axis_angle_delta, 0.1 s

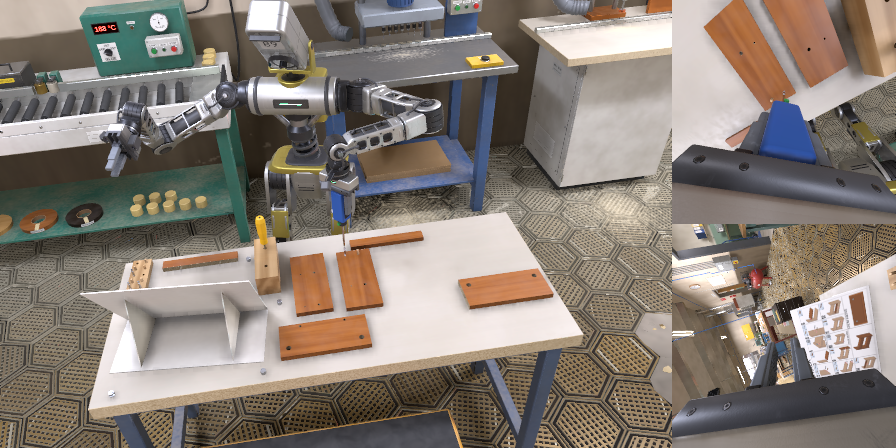R 522 -420 414, 93 0 -36, -36 3 -93, 20. L 393 193 212, 0 0 -100, -48 -88 0, 42. Base. Camera 1705 442 1194, -77 -16 -62, -15 99 -7

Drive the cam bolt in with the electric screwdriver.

right position: 0.0 0.0 0.0
left position: -0.1 0.1 -0.6; rotation: -0.28 -0.51 0.81 0.1; gripper: 3.2
base: 0.0 0.0 0.0
